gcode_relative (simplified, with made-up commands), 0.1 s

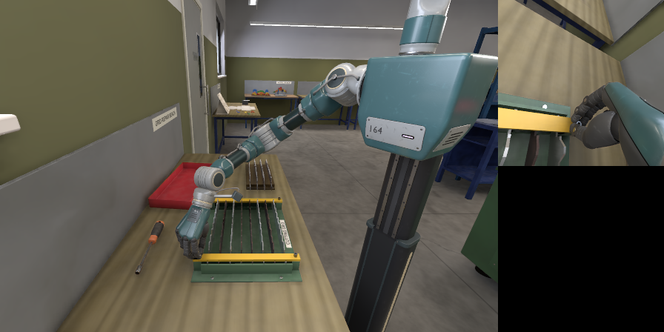R 526 -222 58, 0 -2 -100, 79 62 -1, 0, tips 19 39 124, 23 53 124, 6 54 125, -10 40 63, -21 39 57. Base. Camera 669 304 553, -47 -80 -38, -86 50 2

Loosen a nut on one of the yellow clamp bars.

G91 G1 X-0.4 Y-0.3 Z0.6 A0.2 B0.4 C9.2 S0.0
M100 (thumb) -1.6 -0.1 1.2
M100 (ring) 0.0 -0.1 -1.2
